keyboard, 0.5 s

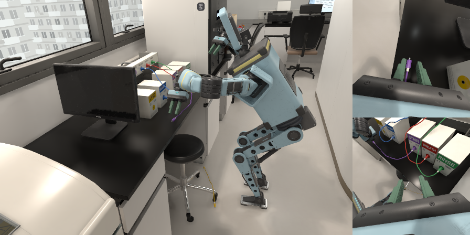R 235 420 1818, -61 69 -38, -53 0 85, 40. L -51 605 1257, -31 71 -64, -90 0 43, 27. Base. Camera 1504, -3 45 89, 100 6 0

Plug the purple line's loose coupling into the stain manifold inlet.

L> f11 s1 q1
